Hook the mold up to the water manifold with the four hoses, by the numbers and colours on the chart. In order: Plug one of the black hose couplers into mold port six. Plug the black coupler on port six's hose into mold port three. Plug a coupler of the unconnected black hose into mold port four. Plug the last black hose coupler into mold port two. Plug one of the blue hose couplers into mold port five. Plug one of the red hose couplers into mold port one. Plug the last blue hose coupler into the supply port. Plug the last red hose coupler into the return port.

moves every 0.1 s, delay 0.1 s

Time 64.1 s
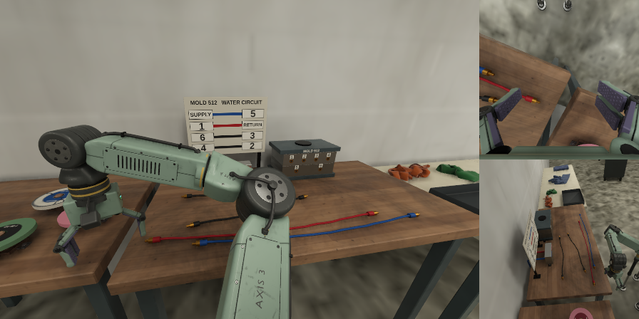C521 R426586323500600500416500447120e513549317 E468521

hold
B501499499
B502495496
B505489491
B508483487
B510477483
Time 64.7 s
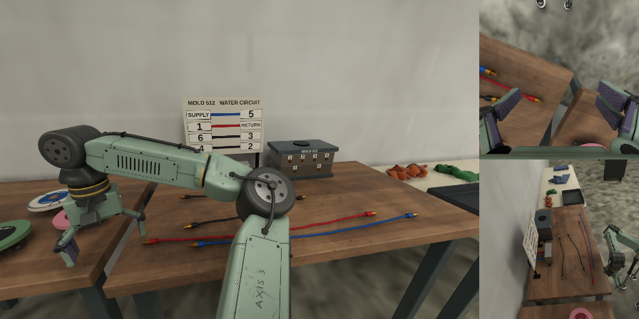C521 R426586323500600500416500446120e513549317 E468521

B512473479
B514469476
B516464472
B517460469
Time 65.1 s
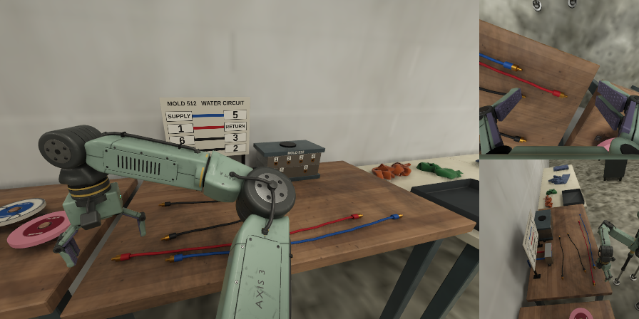C521 R426586323500600500416500447120e513549317 E468521

B518458467
B519456466
B519456466
B519454464
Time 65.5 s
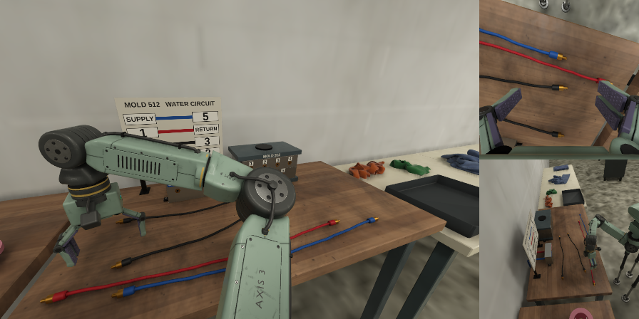C521 R426586323500600500415500447120e513549316 E468521

B519455465
B519456466
B518458467
B517460468
